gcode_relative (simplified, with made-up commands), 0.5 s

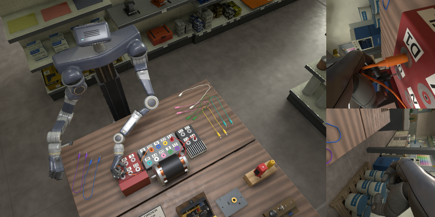R 451 -549 202, 12 -67 -73, 98 18 0, 14, tips 17 26 107, 17 68 108, 6 43 74, -10 40 66, -21 39 59. L 610 -205 90, 85 16 -50, -20 98 -2, 2, tips 17 -34 107, 18 -57 108, 7 -45 62, -10 -43 56, -22 -42 51. Base. Camera 1181 -140 1587, -50 22 -84, 48 88 -5

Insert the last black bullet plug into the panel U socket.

T1 G91 G1 X0.0 Y0.0 Z0.0 A0.0 B0.0 C0.0 S14.7
T2 G91 G1 X0.0 Y0.3 Z-10.5 A0.0 B0.0 C0.0 S0.0
